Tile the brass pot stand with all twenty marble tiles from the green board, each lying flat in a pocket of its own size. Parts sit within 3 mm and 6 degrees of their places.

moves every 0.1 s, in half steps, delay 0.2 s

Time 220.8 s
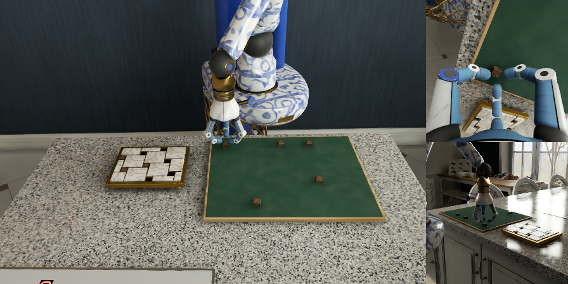C534 R502670492500600500493500400026t500479633i518510633m482510633e545547527

R500514500
R500512500
R500508500
R500504500
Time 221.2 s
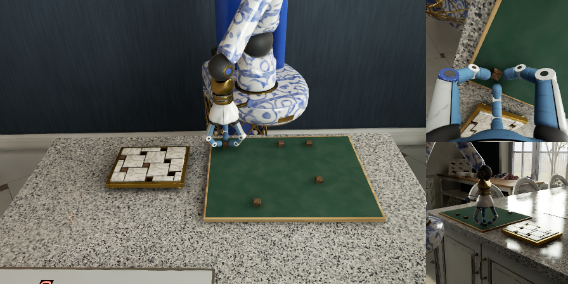C534 R502673492501600500496500400026t500479633i518510633m482510633e543548525

hold
hold
Rt500504500i497499500m503498500
Rt500506500i496498500m505497500
Ri496498500
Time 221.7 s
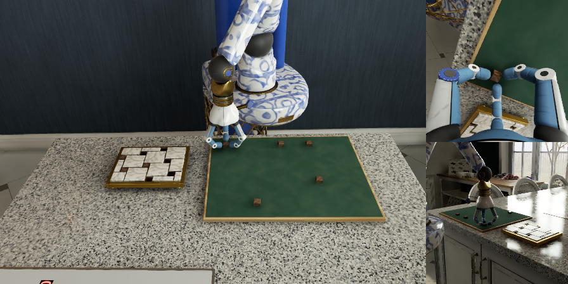C534 R502674492501600500496500400026t500479633i518510633m482510633e543549524

Rt500504500i496497500m505497500
Rt500504500i496497500m505497500
Rt500499499i499500499m501499499
Rt500501498i496498497m504498497
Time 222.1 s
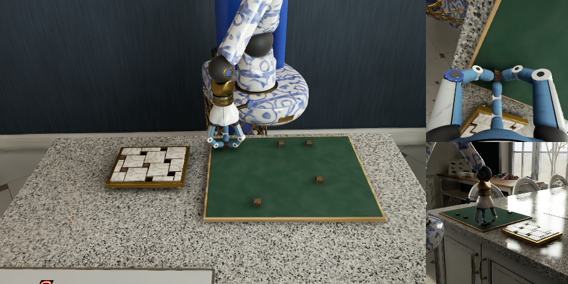C534 R502673492501600500496500400015t500485633i514508633m486508633e543549524

Rt500502497i495497496m505497495
hold
Rt500503498i494497496m506497496
Rt500504498m507497496
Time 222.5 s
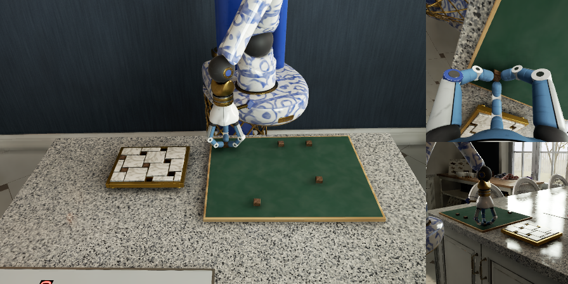C534 R502673492501600500496500400015t500485632i514508633m486507633e543549524

Ri493496495m508497495
Rt500505497
R500498500
R500492500
R498482500
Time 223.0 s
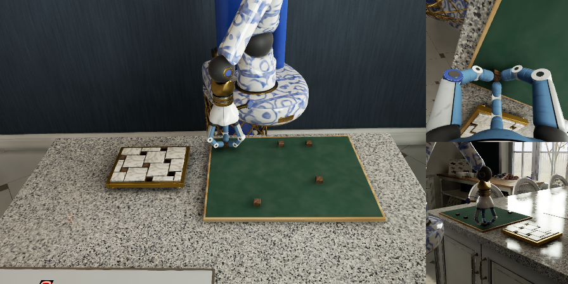C534 R502673492501600500496500400015t500485632i514508632m486507633e543549524

R491474493
R479468486
R459468472
R440472458
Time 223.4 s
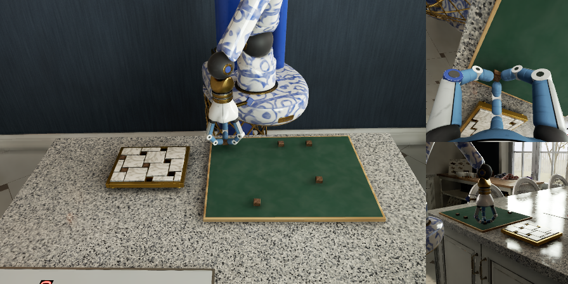C534 R501670491501600500496500400015t500485632i514508632m486507633e543548526

R425484444
R416494438e468544437
R410500435500500502500
R410500435
